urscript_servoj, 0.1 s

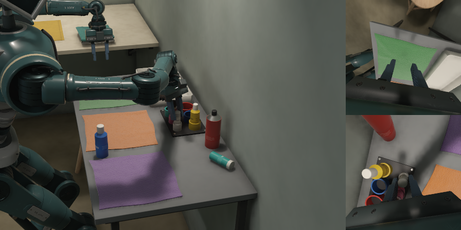R joints 85 18 -94 75 -106 93 -52, 545 -118 68, 10 -26 -96, -94 -34 0, 29. L joints 84 76 -85 100 -77 87 -77, 415 371 121, -5 -25 -97, 98 -17 -1, 42. Torso joints 317. Base. Camera -116 -1473 947, 37 78 -50, 91 -42 2
servoj([1.4797, 0.3159, -1.6403, 1.3168, -1.8503, 1.6225, -0.9068]) # right
rq_move(189) # right
servoj([1.4664, 1.3269, -1.4798, 1.7413, -1.3447, 1.5141, -1.3382]) # left
rq_move(158) # left
set_torso([0.317])
set_base([0.000, 0.000, 0.0000])

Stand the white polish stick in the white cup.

servoj([1.4804, 0.3169, -1.6398, 1.3170, -1.8497, 1.6234, -0.9076]) # right
rq_move(184) # right
set_base([0.000, 0.000, -0.0002])
